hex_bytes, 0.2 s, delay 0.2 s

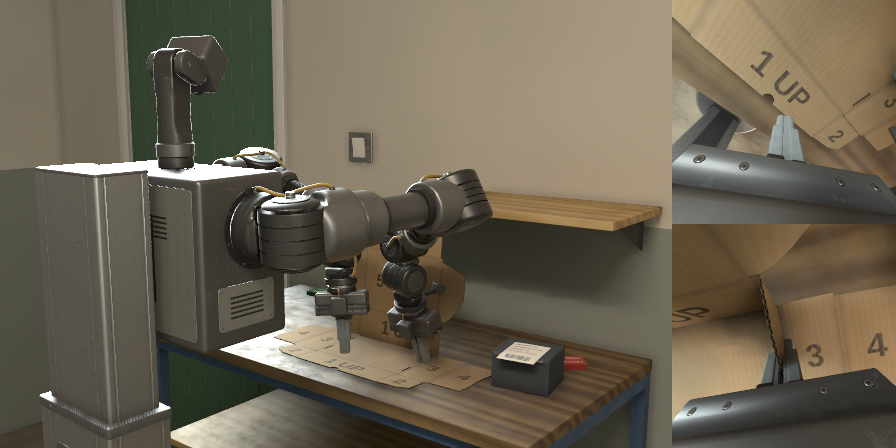R 190 581 1671, 23 94 27, 76 0 -65, 3. L 16 539 1616, 5 99 -12, 98 -7 -17, 0. Base. Camera 598, 0 17 99, 100 1 0

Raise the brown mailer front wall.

800800800800800800F8A7DA7DF8F484B8387FEFEF800800800
